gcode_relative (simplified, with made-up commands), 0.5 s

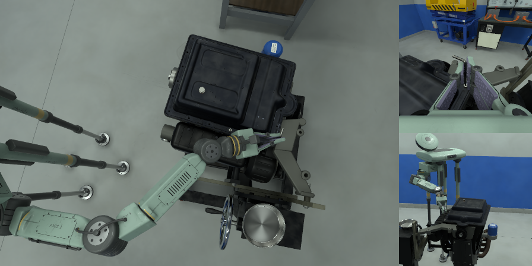R 510 831 1024, 36 88 -32, 92 -39 -1, 4. Camera 476 552 1885, -14 9 -99, 56 83 0

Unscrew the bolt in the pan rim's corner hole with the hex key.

G91 G1 X-2.4 Y1.8 Z-0.4 A0.0 B-0.2 C-24.4 S0.0
